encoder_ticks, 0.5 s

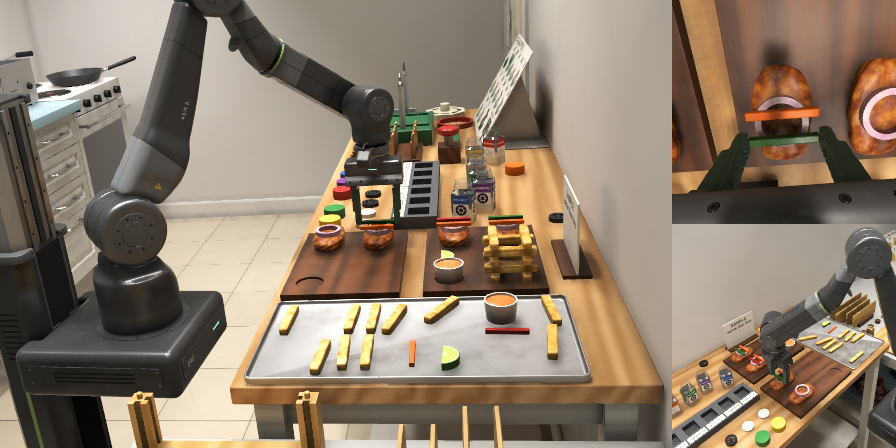R joints -42 36 89 0 55 129, 459 274 66, 0 0 -100, -100 -6 0, 66. Torso joints 441. Base. Camera 698 -1141 580, -21 92 -34, 98 19 -9
1568,2459,3060,2047,2674,3516,66,441,0,0,2048

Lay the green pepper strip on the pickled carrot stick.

1571,2460,3064,2048,2669,3510,65,441,0,0,2048
